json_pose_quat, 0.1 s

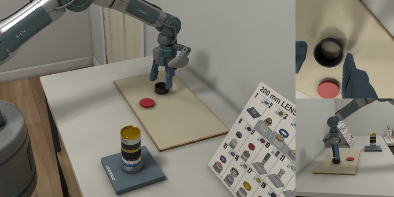R 727 55 55, 1 -4 -100, 41 -91 4, 68. Base. Camera 172 -1038 757, 33 78 -53, 92 -40 0
{"arm": {"position": [0.727, 0.055, 0.055], "rotation": [0.020, 0.978, 0.208, 0.002], "gripper": 0.068}, "base": [0.000, 0.000, 0.000]}

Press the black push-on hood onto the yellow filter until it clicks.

{"arm": {"position": [0.727, 0.055, 0.049]}}
